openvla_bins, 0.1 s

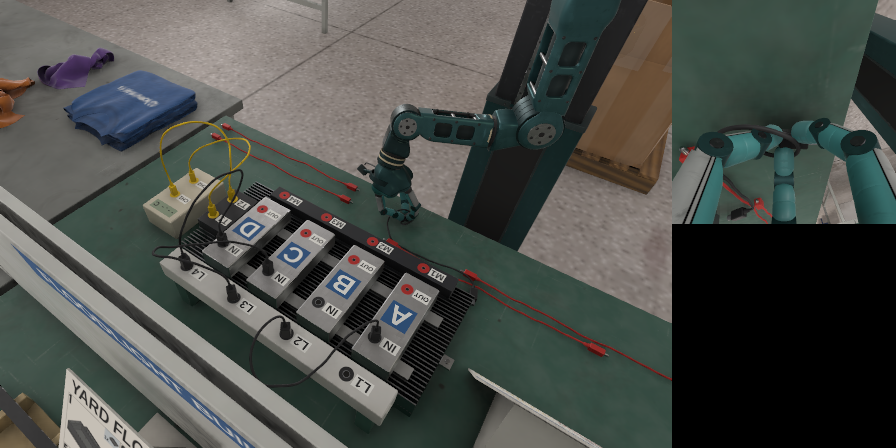R 169 -26 1037, 36 69 63, 90 -44 -2, 12, tips 0 -10 151, 15 8 152, -13 7 152. Base. Camera 769, 3 -67 -74

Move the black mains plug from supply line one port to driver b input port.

128 128 128 128 128 128 39 128 122 129 133 131 129 122 131 129 128 128 128
